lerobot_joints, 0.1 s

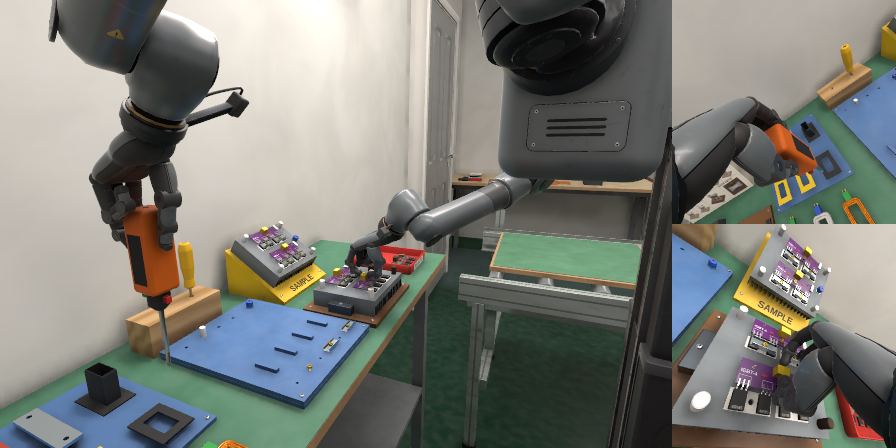R joints 9 46 -58 112 -9 -67 84, 470 -158 47, 5 0 -100, 98 -19 5, 5, tips 17 30 107, 25 59 110, 6 45 63, -13 42 57. L joints 73 115 -90 115 -94 36 -152, 484 389 289, -3 -2 -100, -100 -9 3, 35, tips 15 -20 124, 26 -71 125, 6 -73 124, -14 -43 57. Torso joints 807. Base. Camera 38 665 414, 51 -82 -24, -85 -52 -2
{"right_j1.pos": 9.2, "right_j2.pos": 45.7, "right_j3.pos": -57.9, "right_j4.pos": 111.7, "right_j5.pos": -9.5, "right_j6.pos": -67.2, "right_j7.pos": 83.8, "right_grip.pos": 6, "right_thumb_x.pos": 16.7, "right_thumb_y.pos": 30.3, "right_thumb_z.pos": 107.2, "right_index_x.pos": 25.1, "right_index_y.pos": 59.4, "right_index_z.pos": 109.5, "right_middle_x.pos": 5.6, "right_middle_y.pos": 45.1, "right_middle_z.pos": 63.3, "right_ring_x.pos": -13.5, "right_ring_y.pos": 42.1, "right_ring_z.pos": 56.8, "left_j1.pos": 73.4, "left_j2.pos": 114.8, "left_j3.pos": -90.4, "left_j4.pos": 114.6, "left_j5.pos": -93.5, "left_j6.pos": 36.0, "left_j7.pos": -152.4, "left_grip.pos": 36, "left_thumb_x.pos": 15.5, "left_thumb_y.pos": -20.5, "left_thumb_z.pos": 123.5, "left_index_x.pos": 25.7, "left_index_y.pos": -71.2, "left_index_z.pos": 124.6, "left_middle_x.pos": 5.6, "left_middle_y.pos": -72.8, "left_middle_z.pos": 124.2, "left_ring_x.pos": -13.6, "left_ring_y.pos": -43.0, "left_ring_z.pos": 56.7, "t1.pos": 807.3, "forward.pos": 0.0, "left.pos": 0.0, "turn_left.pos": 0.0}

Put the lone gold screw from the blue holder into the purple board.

{"right_j1.pos": 9.9, "right_j2.pos": 46.8, "right_j3.pos": -58.1, "right_j4.pos": 114.6, "right_j5.pos": -8.1, "right_j6.pos": -68.0, "right_j7.pos": 82.0, "right_grip.pos": 10, "right_thumb_x.pos": 16.7, "right_thumb_y.pos": 27.5, "right_thumb_z.pos": 107.2, "right_index_x.pos": 25.0, "right_index_y.pos": 63.9, "right_index_z.pos": 109.5, "right_middle_x.pos": 5.6, "right_middle_y.pos": 43.6, "right_middle_z.pos": 68.8, "right_ring_x.pos": -13.5, "right_ring_y.pos": 40.6, "right_ring_z.pos": 61.8, "left_j1.pos": 73.5, "left_j2.pos": 114.9, "left_j3.pos": -90.3, "left_j4.pos": 114.7, "left_j5.pos": -93.5, "left_j6.pos": 36.1, "left_j7.pos": -152.4, "left_grip.pos": 21, "left_thumb_x.pos": 22.5, "left_thumb_y.pos": -71.5, "left_thumb_z.pos": 98.5, "left_index_x.pos": 23.7, "left_index_y.pos": -43.1, "left_index_z.pos": 114.6, "left_middle_x.pos": 5.6, "left_middle_y.pos": -45.5, "left_middle_z.pos": 111.5, "left_ring_x.pos": -13.5, "left_ring_y.pos": -43.0, "left_ring_z.pos": 56.7, "t1.pos": 807.4, "forward.pos": 0.0, "left.pos": 0.0, "turn_left.pos": 0.0}
